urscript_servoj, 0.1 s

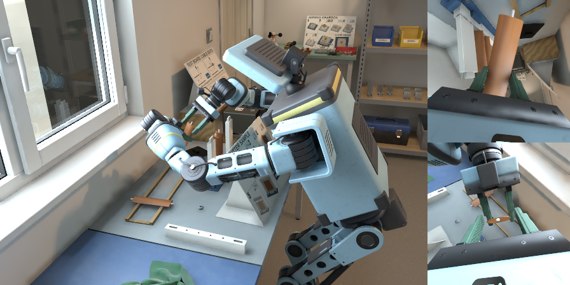R joints 105 28 -61 116 54 -77 15, 552 -8 277, 58 49 -65, 80 -51 32, 68. L joints 100 16 -50 68 108 -87 -84, 569 -6 235, -28 -78 -56, 79 -52 32, 46. Torso joints 361. Base. Camera -80 1416 914, 32 -85 -42, -94 -34 -3
servoj([1.8300, 0.4875, -1.0662, 2.0240, 0.9444, -1.3449, 0.2566]) # right
rq_move(98) # right
servoj([1.7423, 0.2735, -0.8734, 1.1928, 1.8874, -1.5241, -1.4697]) # left
rq_move(149) # left
set_torso([0.361])
set_base([0.000, 0.000, 0.0000])

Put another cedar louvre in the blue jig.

rq_move(175) # right
rq_move(175) # left
